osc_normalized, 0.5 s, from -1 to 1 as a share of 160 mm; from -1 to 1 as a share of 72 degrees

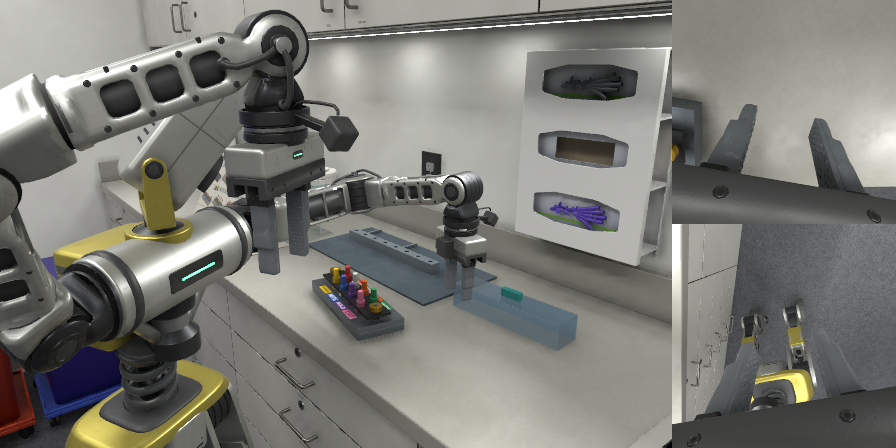R 370 -135 406, 0 0 -100, 0 -100 0, 47. L 410 412 139, 0 0 -100, 75 -67 0, 46. Base. Camera 677 -579 610, -46 83 -31, 88 47 -4

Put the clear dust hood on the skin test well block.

[0.000, 0.000, 0.000, 0.000, 0.000, 0.000, 0.15, 0.129, 0.294, 0.012, 0.000, -0.001, -0.274, 0.15, 0.000, 0.000, 0.000]
